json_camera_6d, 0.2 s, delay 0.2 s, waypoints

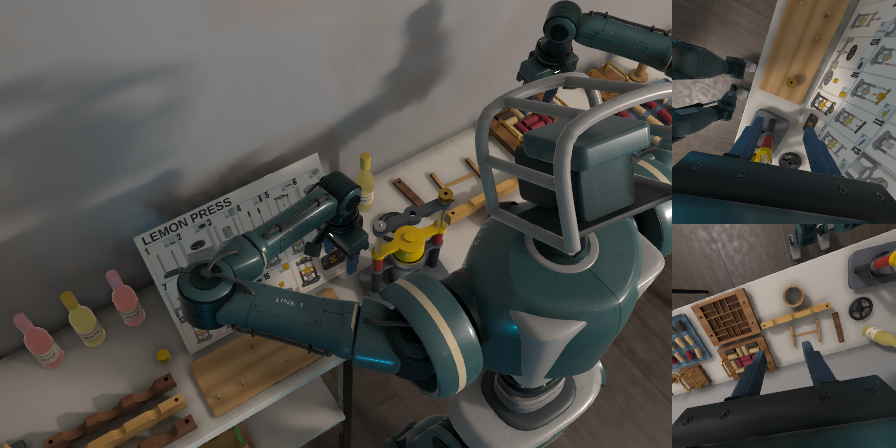R 426 -256 1397, 1 58 81, -89 38 -26, 50. L 9 67 1311, 1 58 81, -66 -61 45, 56. Base. Camera 1321, -1 -58 -81
{"right": {"position": [0.426, -0.256, 1.397], "rotation": [0.457, 0.719, -0.523, -0.889, 0.378, -0.258], "gripper": 0.050}, "left": {"position": [0.009, 0.067, 1.311], "rotation": [-0.754, 0.540, -0.374, -0.657, -0.608, 0.445], "gripper": 0.056}, "base": [0.000, 0.000, 0.000]}

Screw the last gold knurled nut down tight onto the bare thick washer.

{"right": {"position": [0.426, -0.256, 1.397], "rotation": [0.457, 0.719, -0.523, -0.889, 0.378, -0.258], "gripper": 0.051}, "left": {"position": [-0.011, 0.123, 1.370], "rotation": [-0.387, 0.753, -0.532, -0.922, -0.308, 0.235], "gripper": 0.056}, "base": [0.001, 0.000, 0.000]}
